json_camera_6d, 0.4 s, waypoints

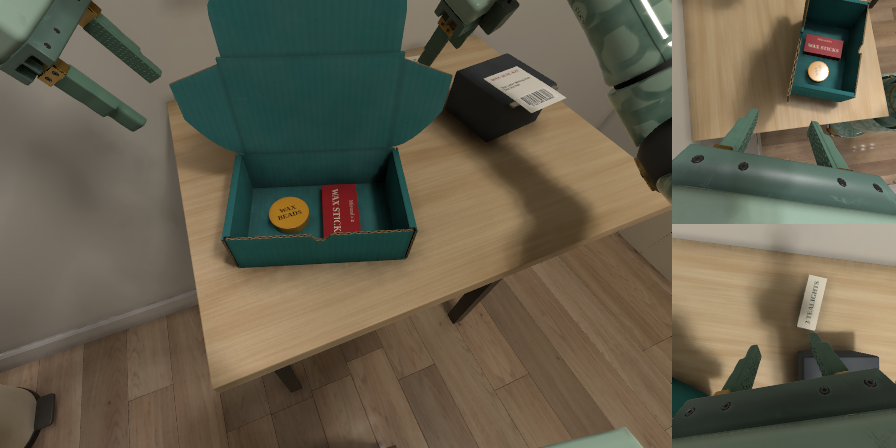R 168 -276 513, -21 22 95, 75 -59 30, 66. L -217 -144 359, 47 41 78, 5 87 -48, 68. Base. Head -10 55. Camera 377, 0 -57 -82
{"right": {"position": [0.168, -0.276, 0.513], "rotation": [-0.626, -0.779, 0.039, 0.750, -0.587, 0.304], "gripper": 0.066}, "left": {"position": [-0.217, -0.144, 0.359], "rotation": [0.883, -0.261, -0.389, 0.046, 0.875, -0.482], "gripper": 0.068}, "base": [0.000, 0.000, 0.000], "head": [-0.182, 0.966]}

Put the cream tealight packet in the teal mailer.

{"right": {"position": [0.177, -0.319, 0.601], "rotation": [-0.287, -0.939, 0.191, 0.958, -0.279, 0.066], "gripper": 0.066}, "left": {"position": [-0.217, -0.144, 0.359], "rotation": [0.883, -0.262, -0.389, 0.047, 0.875, -0.482], "gripper": 0.068}, "base": [0.000, 0.000, 0.000], "head": [-0.184, 0.965]}
